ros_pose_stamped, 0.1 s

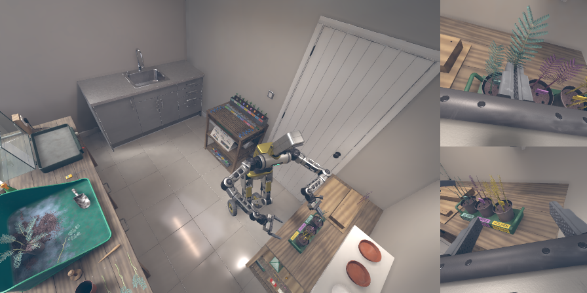R 568 -209 187, 61 75 -26, 77 -63 0, 110. L 563 186 161, 84 32 -43, 36 -93 0, 3. Base. Camera 805 -892 1475, -62 30 -73, 33 94 11
right_pose: {position: {x: 0.5678, y: -0.2095, z: 0.1869}, orientation: {x: -0.717, y: -0.339, z: -0.550, w: 0.261}}
right_gripper: {position: 0.1100}
left_pose: {position: {x: 0.5629, y: 0.1865, z: 0.1615}, orientation: {x: -0.832, y: -0.153, z: -0.524, w: 0.096}}
left_gripper: {position: 0.0032}
base: {forward: 0.0000, left: 0.0000, turn_left: 0.000}

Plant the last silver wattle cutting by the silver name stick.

right_pose: {position: {x: 0.5679, y: -0.2093, z: 0.1868}, orientation: {x: -0.717, y: -0.339, z: -0.550, w: 0.261}}
left_pose: {position: {x: 0.5630, y: 0.1865, z: 0.1441}, orientation: {x: -0.832, y: -0.153, z: -0.524, w: 0.096}}
left_gripper: {position: 0.0062}
